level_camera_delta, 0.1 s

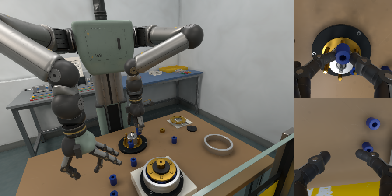R -217 378 365, 1 100 0, 92 0 38, 40, tips 0 -30 145, 23 103 129, 0 28 147, -23 103 129. L -69 410 655, 0 100 -1, 44 -1 -90, 19, tips 0 19 144, 23 -80 145, 0 -18 146, -23 -78 145. Base. Camera 494, -2 36 93, 100 6 0

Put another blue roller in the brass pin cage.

R500500500500500500499t500500500i500500500m500500499r500500500 L500513500500500500485t500479491i500500500m500533483r500499500 B500500500
